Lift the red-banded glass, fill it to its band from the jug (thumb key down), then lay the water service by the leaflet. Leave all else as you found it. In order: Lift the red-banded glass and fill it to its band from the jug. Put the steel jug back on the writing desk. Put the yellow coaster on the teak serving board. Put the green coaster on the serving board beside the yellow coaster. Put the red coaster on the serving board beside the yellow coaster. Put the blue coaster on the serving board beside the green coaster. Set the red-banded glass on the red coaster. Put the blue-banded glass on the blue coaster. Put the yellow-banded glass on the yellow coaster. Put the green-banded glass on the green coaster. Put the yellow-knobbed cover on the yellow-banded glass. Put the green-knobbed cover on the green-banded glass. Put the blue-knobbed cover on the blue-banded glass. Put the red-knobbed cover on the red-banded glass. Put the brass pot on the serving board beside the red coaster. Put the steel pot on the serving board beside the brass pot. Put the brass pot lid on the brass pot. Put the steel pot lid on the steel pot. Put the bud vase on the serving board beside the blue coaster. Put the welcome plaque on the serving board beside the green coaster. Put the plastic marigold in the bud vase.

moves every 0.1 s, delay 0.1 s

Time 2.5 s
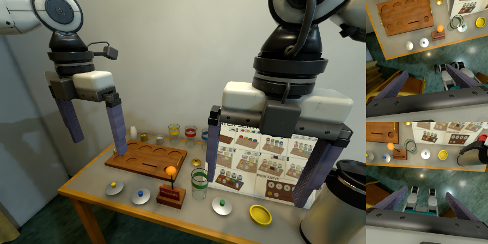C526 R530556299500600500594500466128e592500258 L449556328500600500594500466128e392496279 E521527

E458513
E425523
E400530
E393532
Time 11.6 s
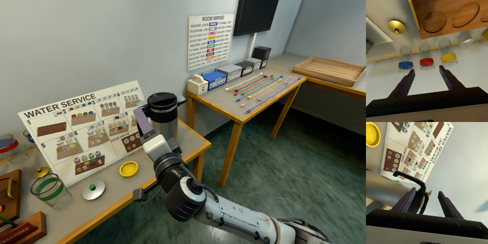C537 R470573347454500589476404487076e567608277 L333599341451553569419500442082e414599248 E486538

R501502501499501501500
hold
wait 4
L499500499
hold
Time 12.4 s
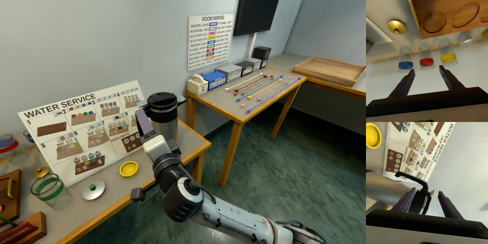C537 R470573347454500589476404488076e567608276 L333599341451553569419500442082e414599248 E486538

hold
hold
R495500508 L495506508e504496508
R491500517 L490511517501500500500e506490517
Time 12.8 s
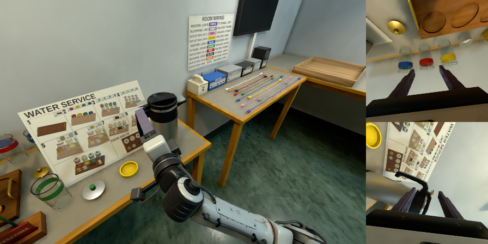C537 R468573350455500589476404488076e566608277 L331601344451553569419500442082e414598250 E486538

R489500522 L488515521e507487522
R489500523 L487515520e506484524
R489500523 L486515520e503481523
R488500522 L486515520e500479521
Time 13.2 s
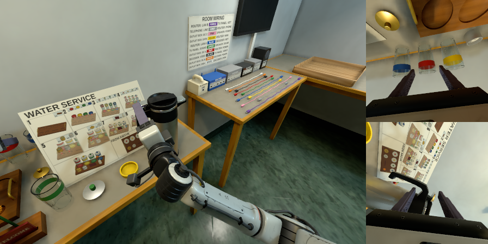C537 R463573360455500589476404488076e561605282 L325608353451553569419500442082e416591259 E486538

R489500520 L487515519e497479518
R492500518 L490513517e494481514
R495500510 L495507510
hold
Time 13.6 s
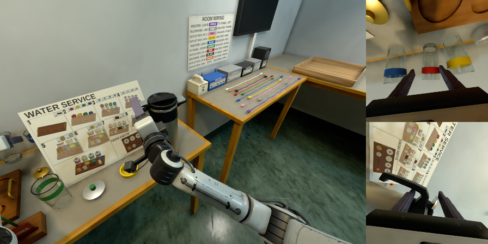C537 R460573366455500589477404488076e557602285 L322611358450552569419500442083e414583265 E486538

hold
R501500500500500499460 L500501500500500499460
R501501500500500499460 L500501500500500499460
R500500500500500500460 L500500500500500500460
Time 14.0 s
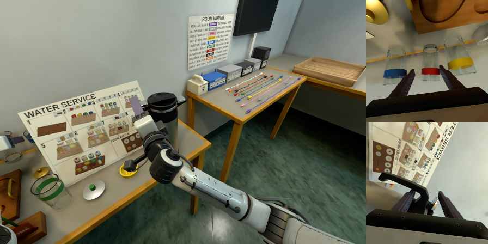C537 R460573366454500589476404488076e557602286 L322612358451553569419501442082e414583265 E486538

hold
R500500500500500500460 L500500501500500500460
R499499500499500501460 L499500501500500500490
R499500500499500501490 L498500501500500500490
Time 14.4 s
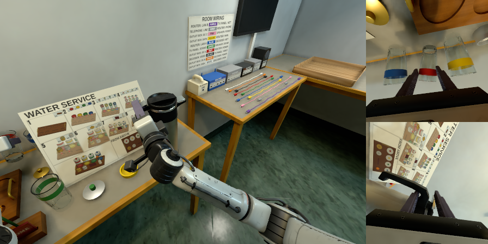C537 R460573366454500589475404487049e557602286 L322612358451553569419500442059e414584265 E486538

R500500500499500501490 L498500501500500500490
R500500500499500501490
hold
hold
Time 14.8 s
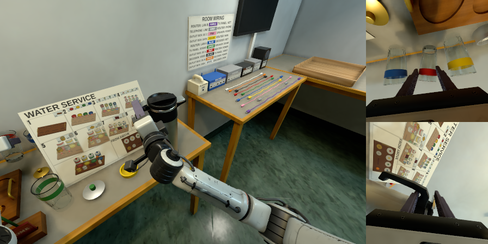C537 R460573366454500589475404487049e558602286 L322612358451553569418500442059e414584265 E486538

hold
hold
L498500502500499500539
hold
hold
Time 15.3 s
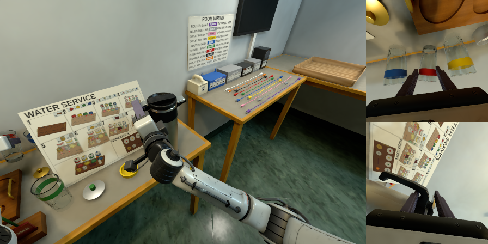C537 R460573366454500589475404487049e558602286 L322612358451553569419500442076e414583265 E486538

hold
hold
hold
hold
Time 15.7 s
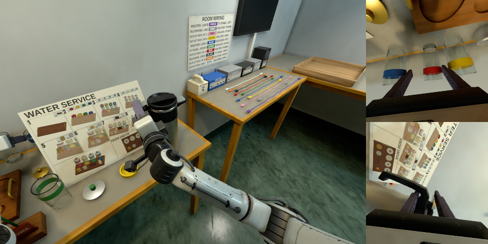C537 R460573366454500589475404487049e558602286 L321612358450553569419500441098e414583265 E486538

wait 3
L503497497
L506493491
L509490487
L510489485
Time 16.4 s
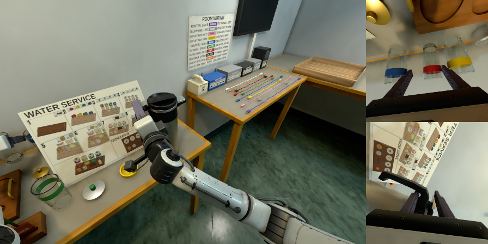C537 R460573366454500589475404487049e558602286 L324609355450553569419500441098e417586264 E486538

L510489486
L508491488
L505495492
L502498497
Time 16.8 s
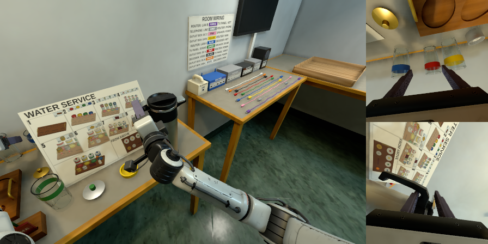C537 R460573366454500589475404487049e558602286 L328605350450553569419500441098e422590263 E486538

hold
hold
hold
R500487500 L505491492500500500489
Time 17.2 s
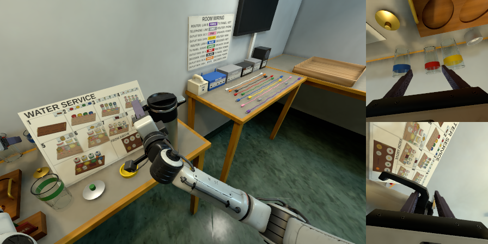C537 R460573366454500589475404487049e558602286 L328605350450553569419500441098e422590263 E486538

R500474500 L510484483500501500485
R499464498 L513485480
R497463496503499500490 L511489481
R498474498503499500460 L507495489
